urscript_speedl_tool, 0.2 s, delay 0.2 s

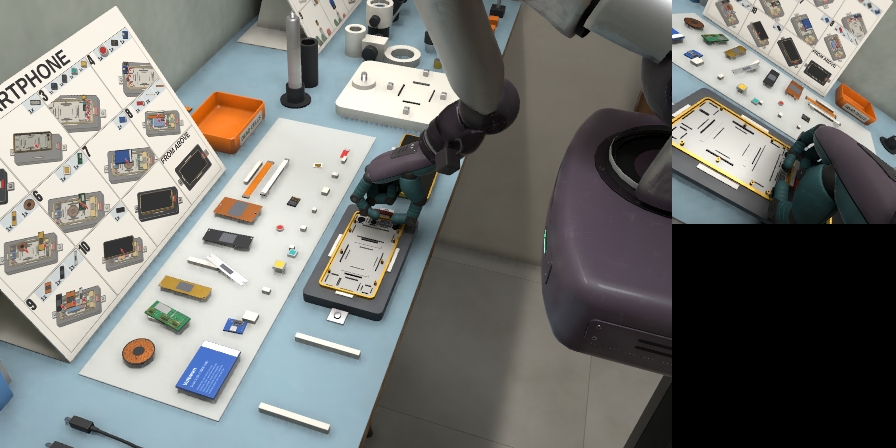R 77 654 741, -5 99 -11, -94 -1 33, 8, tips 18 30 106, 18 63 108, 6 44 65, -10 42 58, -21 41 53. Camera 674, 0 66 75, 100 -1 0

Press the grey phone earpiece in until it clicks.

speedl(in_tool([-0.004, -0.011, 0.024, 0.05, 0.01, 0.00]), a=5)
rq_move(236)
set_thumb([0.000, 0.000, 0.000])
set_index([0.000, -0.004, -0.005])
set_middle([0.000, -0.001, 0.013])
set_ring([0.000, 0.002, 0.009])
set_little([-0.001, -0.003, 0.011])
